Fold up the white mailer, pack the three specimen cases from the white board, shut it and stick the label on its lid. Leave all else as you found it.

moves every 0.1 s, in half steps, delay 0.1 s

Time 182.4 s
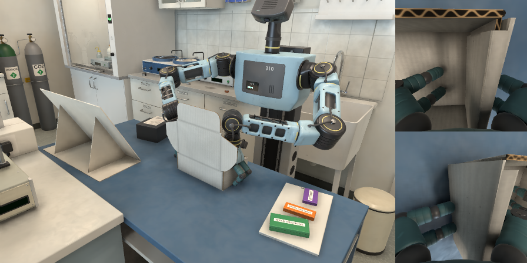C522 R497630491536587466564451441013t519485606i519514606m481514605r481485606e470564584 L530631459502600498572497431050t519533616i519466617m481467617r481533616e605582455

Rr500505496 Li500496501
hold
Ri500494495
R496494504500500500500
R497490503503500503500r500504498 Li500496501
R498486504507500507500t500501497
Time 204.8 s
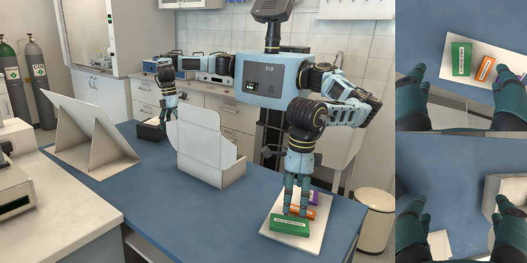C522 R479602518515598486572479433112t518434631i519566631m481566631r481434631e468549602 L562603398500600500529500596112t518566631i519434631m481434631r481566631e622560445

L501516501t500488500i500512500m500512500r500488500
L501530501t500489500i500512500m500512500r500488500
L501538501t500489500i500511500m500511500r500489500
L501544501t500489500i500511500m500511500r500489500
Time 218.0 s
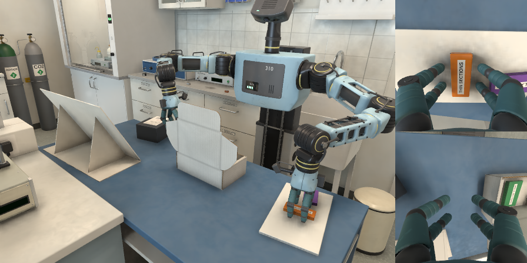C522 R479602517515598486572479433034t519474631i519525631m481525631r481475631e468549602 L575626414500600500553500585052t519533631i519466631m481466631r481534631e643566450

Lt500489500i500512500m500512500r500488500
Lt500499500i500503499m500503499r500497499
Lt500496499i500508498m500508498r500493498
Lt500492497i500515495m500514495r500487495
Lt500490497i500516495m500515495r500485495
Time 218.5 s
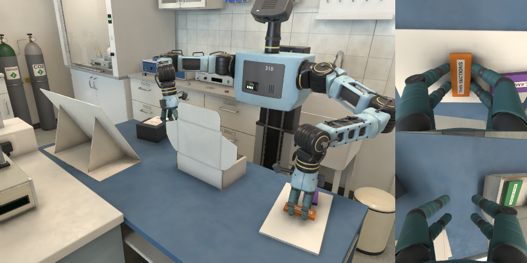C522 R479602517515598486572479433034t519474631i519525631m481525631r481475631e468549602 L575626414500600500553500585031t519523631i519476631m481476631r481523631e643565450

hold
hold
L500472503
L498444504500506500500
L488420517499528501500
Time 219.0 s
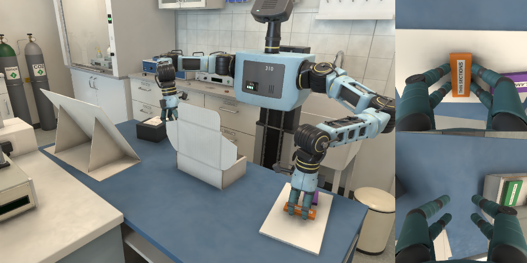C522 R479602517515598486572479433034t519474631i519525631m481525631r481475631e468549602 L575625414500600500553500585029t519522630i519477631m481477631r481522630e643565450

L479416533500554500500
L469430546500578500500e488480492
L464450552500590500500
L463468554500596500500
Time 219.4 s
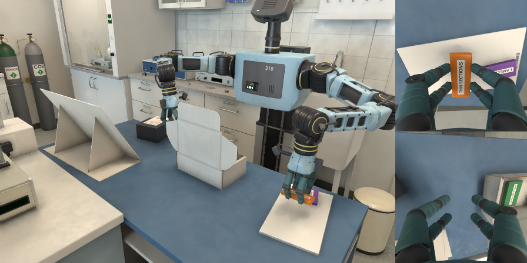C522 R479602517515598486572479433034t519474631i519525631m481525631r481475631e468549602 L572613417500600500571500571029t519522630i519477631m481477631r481522630e642562449

L461476555501598499500
L461482555501600499500
L461482555501600499500
L461484558500600500500
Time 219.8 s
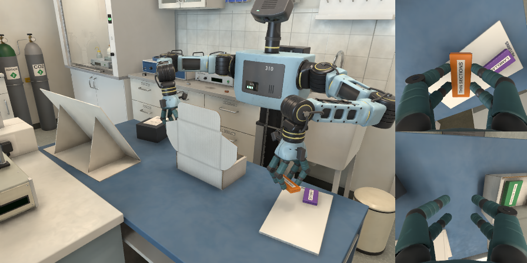C522 R479602517515598486572479433034t519474631i519525631m481525631r481475631e468549602 L566609426500600500597500525029t519522630i519477631m481477631r481522630e639561448

L460484559500600500500
L454484565500598500500
L444484571500596500500e447500492
L426486585500586500500e425502493
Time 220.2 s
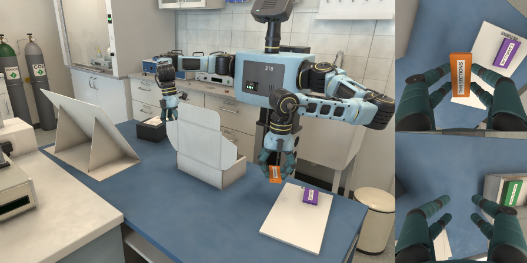C522 R479602518515598486572479433034t519474631i519525631m481525631r481475631e468549602 L559607435500600499596500471029t519522630i519477631m481477631r481522630e634562447

L409488598501570499500e405502495
L393494608501546499500
L384496610
L380498609
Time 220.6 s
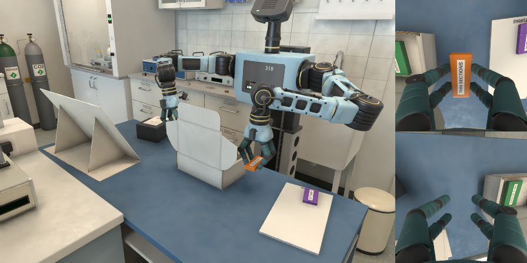C522 R479602518515598486572479433034t519474631i519525631m481525631r481475631e468549602 L546605449501600500576499435029t519522630i519477631m481477631r481522630e621562446

L380502609
L380512606
L383526600
L406564579
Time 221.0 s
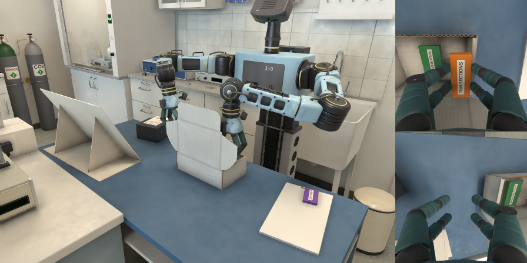C522 R479602518515598486572479433034t519474631i519525631m481525631r481475631e468549602 L526605466502600500573499431029t519522630i519477631m481477631r481522630e600564450

L437598553
L469600529e475536526
L488580511
L500548503
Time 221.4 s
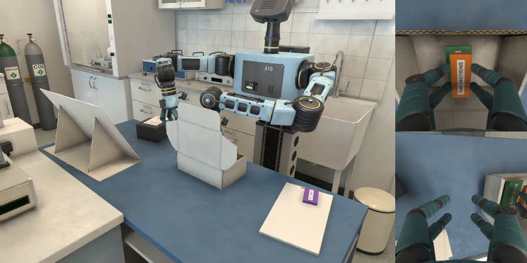C522 R479602518515598486572479433034t519474631i519525631m481525631r481475631e468549602 L514617476502600500573498431029t519522630i519477631m481477631r481522630e587569458

L503524500
hold
hold
hold
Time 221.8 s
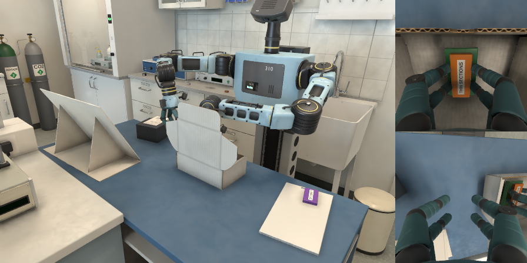C522 R479602518515598486572479433034t519474631i519525631m481525631r481475631e468549602 L513623477501600500573499432029t519522630i519477630m481478630r481523630e587570458

hold
L503500500500500500500
hold
hold
hold
L503498500
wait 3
Lt500493498i500510497m500509498r500490497
Lt500498499i500503499m500503499r500497499
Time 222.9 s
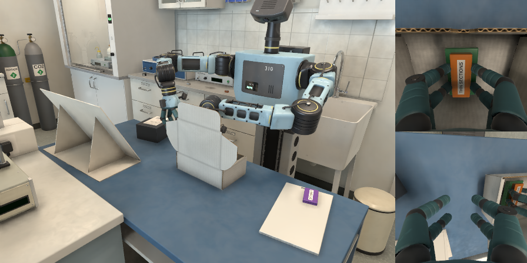C522 R479602518515598486572479433034t519474631i519525631m481525631r481475631e468549602 L513623477501600500573499432029t519522630i519477630m481477630r481523630e587570458

Lt500501500i500499500m500499500r500501500
L503500500t500503500i500497500m500497500r500503500
Lt500506500i500495500m500495500r500505500
Lt500507500i500493500m500493500r500507500
Li500496500m500495500r500505500
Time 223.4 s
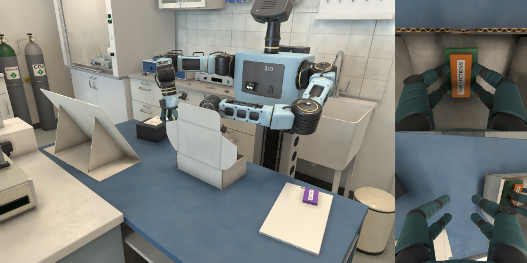C522 R479602518515598486572479433034t519474631i519525631m481525631r481475631e468549602 L513623477501600500573499432034t519525630i519474631m481475631r481525631e587570458

hold
L503494500
L503472500t500500501
L507444496
